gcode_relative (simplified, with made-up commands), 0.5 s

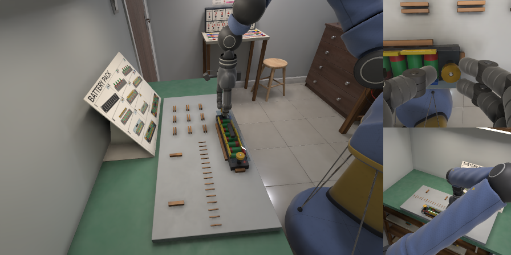R 493 -548 911, 0 -1 -100, -56 -83 0, 26, tips 0 -24 176, 15 24 178, -15 23 178. Base. Camera 930 -92 1332, -40 -66 -64, -83 55 -5

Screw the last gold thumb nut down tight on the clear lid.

G91 G1 X-3.3 Y0.0 Z-0.1 A0.1 B0.2 C40.3 S16.8
M100 (thumb) 0.0 6.7 1.0
M100 (index) 0.0 -1.0 0.2
M100 (middle) 0.0 -3.6 0.2
